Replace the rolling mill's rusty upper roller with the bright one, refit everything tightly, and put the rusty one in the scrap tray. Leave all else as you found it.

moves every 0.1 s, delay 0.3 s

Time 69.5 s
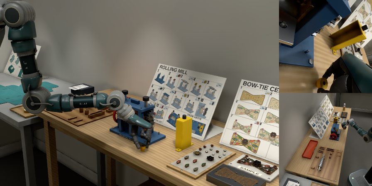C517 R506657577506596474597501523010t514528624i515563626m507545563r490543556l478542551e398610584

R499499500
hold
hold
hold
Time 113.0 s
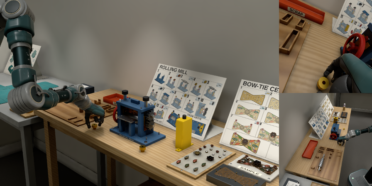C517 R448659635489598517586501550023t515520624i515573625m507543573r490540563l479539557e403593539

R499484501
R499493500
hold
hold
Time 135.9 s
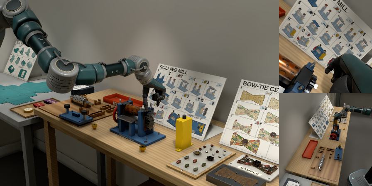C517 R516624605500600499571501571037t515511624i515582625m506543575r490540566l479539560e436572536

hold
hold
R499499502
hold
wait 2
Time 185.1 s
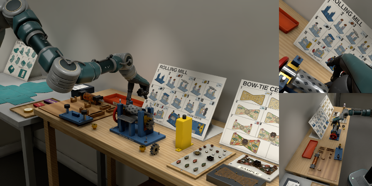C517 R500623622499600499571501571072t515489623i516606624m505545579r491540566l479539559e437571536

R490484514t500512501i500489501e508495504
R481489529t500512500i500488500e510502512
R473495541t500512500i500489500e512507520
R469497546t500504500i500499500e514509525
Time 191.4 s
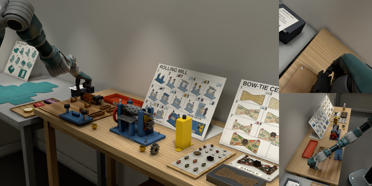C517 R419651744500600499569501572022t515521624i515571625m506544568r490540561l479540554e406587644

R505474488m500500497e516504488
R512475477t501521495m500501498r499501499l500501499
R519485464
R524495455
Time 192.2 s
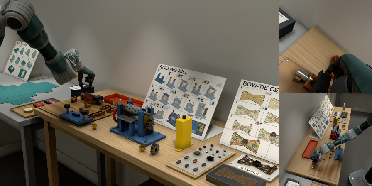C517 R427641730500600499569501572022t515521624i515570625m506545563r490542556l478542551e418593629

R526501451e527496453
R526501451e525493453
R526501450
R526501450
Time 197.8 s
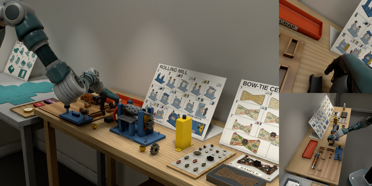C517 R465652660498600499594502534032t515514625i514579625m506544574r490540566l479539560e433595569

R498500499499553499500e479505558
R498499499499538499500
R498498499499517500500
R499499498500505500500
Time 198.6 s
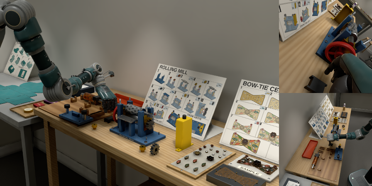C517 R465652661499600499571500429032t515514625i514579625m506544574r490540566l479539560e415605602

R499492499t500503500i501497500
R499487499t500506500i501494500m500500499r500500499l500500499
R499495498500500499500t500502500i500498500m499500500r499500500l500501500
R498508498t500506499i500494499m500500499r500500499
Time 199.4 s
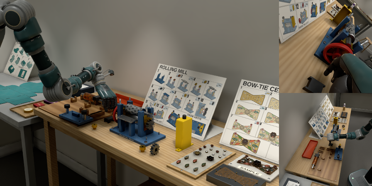C517 R465651660500600499571499429025t515518624i515574625m506544574r490540566l478539559e415605602

R499501499r500499500
R499507499
R498513500
R498515500
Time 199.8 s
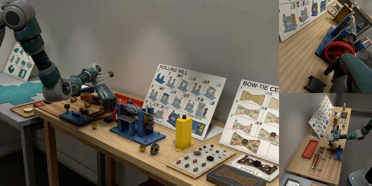C517 R465652660500600499571499429027t515518624i515576625m506544575r490541566l479540560e415605602

R498515500500500499500
R498509499
hold
hold
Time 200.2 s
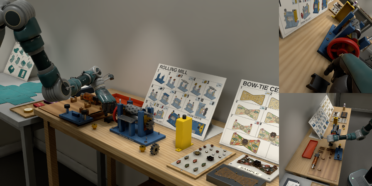C517 R465657660500600498570499429027t515518624i515576625m506544575r490540566l479539559e414605602

hold
Rt500505500i500495500
hold
Rt500505500
Rt500504500i500496500
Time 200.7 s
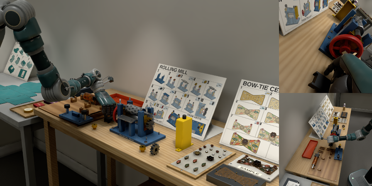C517 R465659660500600498570499429027t515518624i515576625m506544575r490540566l479539559e413605602

Rt500504500i500496500
Rt500504500i500496500
Rt500499500i500496500
Rt500505499i500495499m500500499
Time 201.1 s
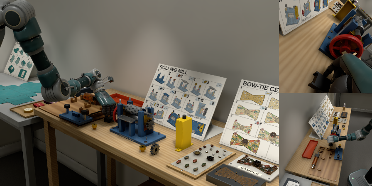C517 R465659660500600498570499429019t515523624i515571625m506544575r490540566l479539559e413605602

Rt501514497i502487497m500500497r500501498l500500498
Rt502523493i503480493r500500497
Rt502523493i503479493m500500497r500500497l500500497
Rt502524493i503478493m500500497r500500497
Rt502523493m500500497r500500497l501501498
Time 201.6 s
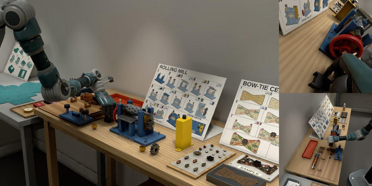C517 R465659660500600498570499429015t515525624i516567625m506544573r490540565l479539558e413605602

Rm500500497r500500497l501501498
Rm500500497r500500497l500501498
R499494499
R499486499m500500497r500501497l500500498
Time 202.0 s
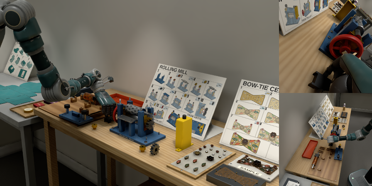C517 R465659660500600498570499429014t515526624i517567625m506544569r490540561l479540555e413605602

R499474499
R499463499m500500497l500501498e510497498
R499454500e506498503
R500449500t503523493m500501498r499501499l500501499e479503519
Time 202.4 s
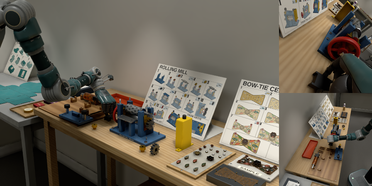C517 R465656660500600498571499429014t515526624i517567625m506544565r490541558l479541553e413605602

R501449497e459505531
R503450490e462501533
R511456480r500502499e479498522
R520466470e497498507
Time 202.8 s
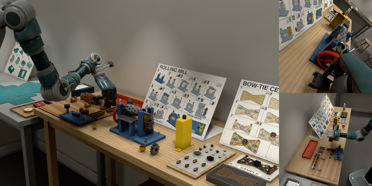C517 R465636661500600499571499429014t515526624i517567625m506544563r490541556l478542551e412606605

R528477463e510500495
R531485461e518500487
R530493464
R527503470
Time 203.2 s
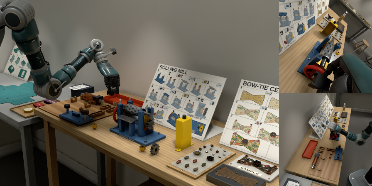C517 R471620652500600499571499429015t515526624i517567625m506545562r490543555l478542551e402606613

R518512479
R508517490
R501515497
R498507499
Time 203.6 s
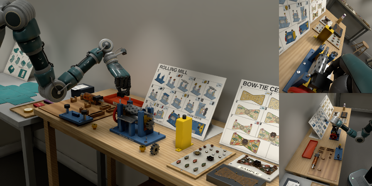C517 R484619638500600499571499429015t515526624i517567625m506545562r490543555l478542551e408606607

R498501499
hold
hold
R499500500499501500500t504523493
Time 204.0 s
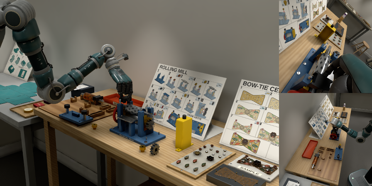C517 R485624636500600499571499429015t515526624i517567625m506545562r490543555l478542551e407607605

R498501500499502500500
hold
hold
hold
R499500499
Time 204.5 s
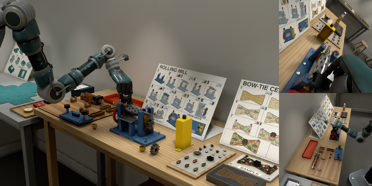C517 R485625636500600498569498428015t517526624i517567625m506545562r490543555l478542551e407607605

R498501499
R498502499
R498503499
R499503499
R499503499
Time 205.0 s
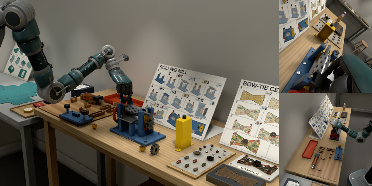C517 R485625636500600498569498428015t517526624i517567625m506545562r490543555l478542551e407607605

R499504499
R499504499
R499499499
hold
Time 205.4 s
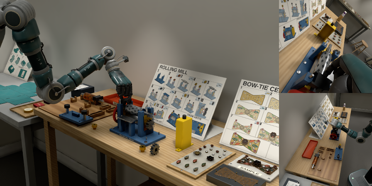C517 R485627636500600498569498428015t517526624i517567625m506545562r490543555l478542551e406607605

hold
hold
hold
hold
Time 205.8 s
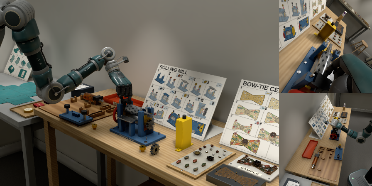C517 R485627636500600498569498428015t517526624i517567625m506545562r490543555l478542551e406607605

Rt502522493i502479493
Rt501511497i500490497
Rt500499500i500501500
hold
Rt500499500i501501500
Rt500496500i500504500m500499502r500499502l500499501
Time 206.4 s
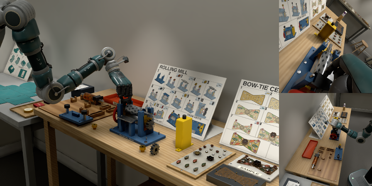C517 R485627636500600498569498428015t517526624i516567625m506545562r490543555l478542551e406607605

Rt499492500i499508500m500499506r500498504l500498503
Rr500497505l501498506
Rt499496500m500500506r500499506l500500504
Ri499501500m500500506l500500503
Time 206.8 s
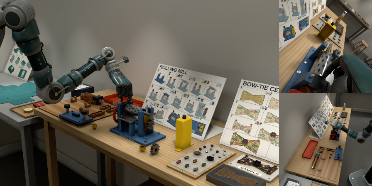C517 R485627636500600498569498428018t516524624i517570625m506544563r490543556l478542551e406607605

Rm500500505r500501503
R498494499r500500502l500500502
R498485499r500500502l501500501
R499478499l501500501
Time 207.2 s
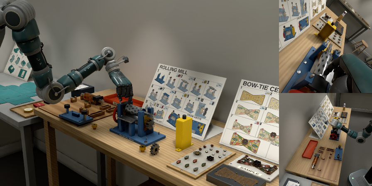C517 R485627636500600498569498428027t515517624i515576625m506544571r490541563l478540557e406607605

R499477499r500499501
R499483499l500499501
hold
R499498499
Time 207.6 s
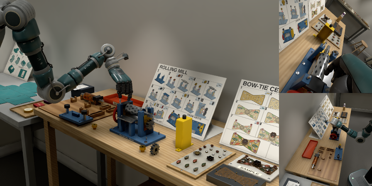C517 R485622636500600498569498428028t515517624i515576625m506544574r490541565l479540558e407606606

hold
hold
R496499505501498500500t500495500i500505500
R491499514501493500500
R486499524500488500500
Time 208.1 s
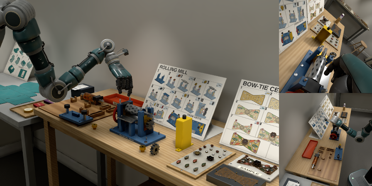C517 R485618636500600498569498428028t515517624i515576625m506544574r490540566l478539559e409606607

R482499532500484500500
R480499537500482500500
R480500538500481500500e496500503
R480502537500481500500
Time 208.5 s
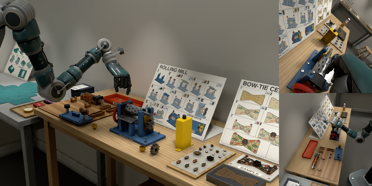C517 R481618644500600498578499437034t515513624i515581625m506544574r490540566l478539559e407606608

R481505535501481500500
R481507534501481500500
R482509534501481500500
R482510533500481500500
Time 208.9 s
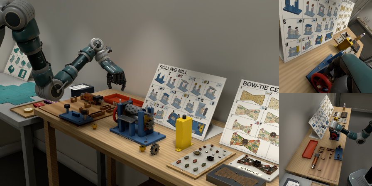C517 R473619660501600498592499461035t515513624i515581625m506544574r490540566l478539559e405606610

R482512533500481500500e503500499
R483512532501481500500e514499494
R484512532501481501500e523497492
R483513532501481501500e520496496
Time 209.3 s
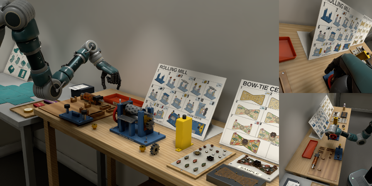C517 R465623675501600498599499488035t515513624i515581625m506544574r490540566l478539559e402606611

R483513532501481500500
R482512532501481500500
R482512532500481500500
R482512532500481500500
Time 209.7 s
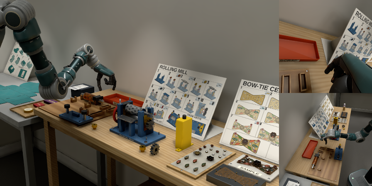C517 R459629689501600498599500517035t515513624i515581625m506544574r490540566l478539559e409605609

R483512532501481501500
R483512532501481501500
R483512532501481500500
R484511530501482500500
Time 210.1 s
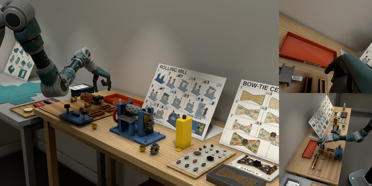C517 R451635703501600498590500543035t515513624i515581625m506544574r490540566l478539559e410604613

R486510525501485500500
R491506517501490500500
hold
R499499500
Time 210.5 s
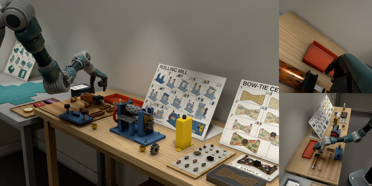C517 R444641717500600498575501566035t515513624i515581625m506544574r490540566l478539559e411601619

R499499498500500500500
hold
hold
R499505499
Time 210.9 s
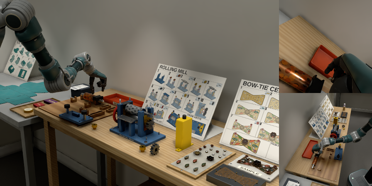C517 R443642720500600499571501571035t515513624i515581625m506544574r490540566l478539559e411600621

R500514498500499500500
R500520498
R500520498501499500500
R499515499
hold
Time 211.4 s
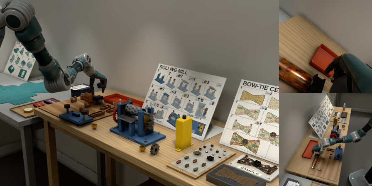C517 R443645720500600499570501571035t515513624i515581625m506544574r490540566l478539559e411600621

hold
Rt500502500i500499500
Rt500506500i500495500
hold
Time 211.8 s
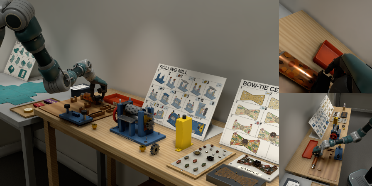C517 R444651720500600499570500572035t515513624i515581625m506544574r490540566l478539559e411601620

Rt500505500i500495500
Rt500504500i500495500
Rt499500500i500495500
Rt500499500i500495500
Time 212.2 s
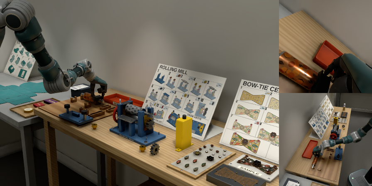C517 R444651720500600499570500572028t515517625i515577625m506544574r490540566l478539559e411601620

Ri500495500
Rt500504499i500496499
Rt500513498i501490498m500500498r500501498l501500498
Rt501521496i502483495m500500497r500500497
Rt502521496i503481495m500500497r500500497l501501497
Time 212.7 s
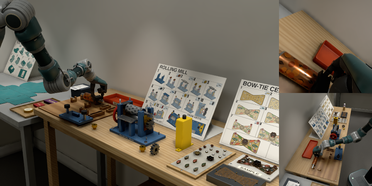C517 R444651720500600499570500572025t515517625i515571626m506544574r490540566l478539559e411601620

Rt502521495i503480494m500500497r500500497
Rm500500497r500500497l501500498
Rm500500497r500500497l500500498
Rm500500497r500500497l500500498
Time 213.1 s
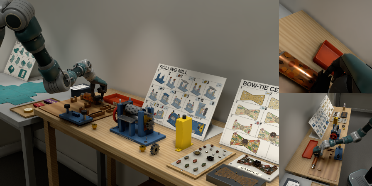C517 R444651720500600499570500572022t515520624i515570625m506544571r490540563l479540557e411601620

R499493499
R499484499m500500497r500501497l500501498
R501477494
R503473485
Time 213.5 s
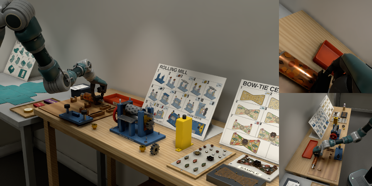C517 R443651719500600499570500572022t515520624i515570625m506544567r490540559l479540554e411601620

R508479472m500501498r499501499l500501499e512504478
R513490460e514506466
R517500452e513507458
R517502450r500502499l500500499e512505456
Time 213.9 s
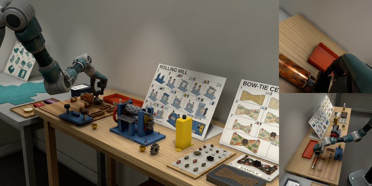C517 R445642716500600500570500572022t515520624i515570625m506544564r490541557l479541552e412602617

R517501451
R516501451
R516501451
R517501451
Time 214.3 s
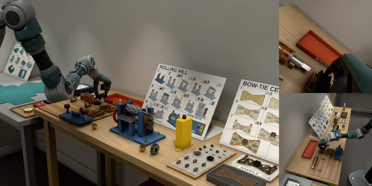C517 R452641696500600500570500572022t515520624i515570625m506545563r490543556l478542551e417604600

R517503452
R515505454500501500500
R512512463
R508522476
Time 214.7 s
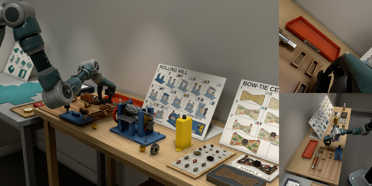C517 R460642675500600500570500572022t515520624i515570625m506545563r490543556l478542551e420604580

R503528488
R500527496
R499523499
R499516500
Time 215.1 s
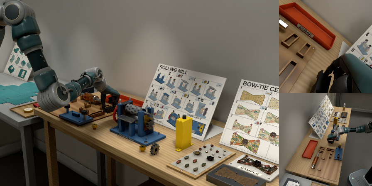C517 R465650661500600500570500571022t515520624i515570625m506545563r490543556l478542551e420601566

R499509499
hold
hold
hold
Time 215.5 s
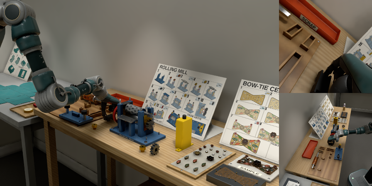C517 R465659661500600500570500571022t515520624i515570625m506545563r490543556l478542551e417602566

R498500500
R498503500
R499505500
R499505499
R499499499
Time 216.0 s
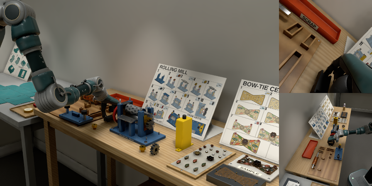C517 R465659661500600500570500571022t515520624i515570625m506545563r490543556l478542551e417603567

hold
hold
hold
hold
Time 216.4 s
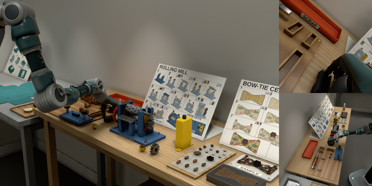C517 R465660661500600500570500571022t515520624i515570625m506545563r490543556l478542551e417603567

hold
Rt503520496i502481495
Rt501509498i501491498
Rt499500500i501500500
Rt499499500i500501500
Rt500499500i500501500
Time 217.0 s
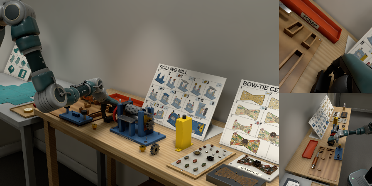C517 R465660661500600500570500571022t516520624i515570625m506545563r490543556l478542551e417603567

Rt500498500i500502500
Rt500497500i500503500
Rt500495500i500506500m500499505r500499502l500499501
Rt500497500m500498507r500498506l501498505
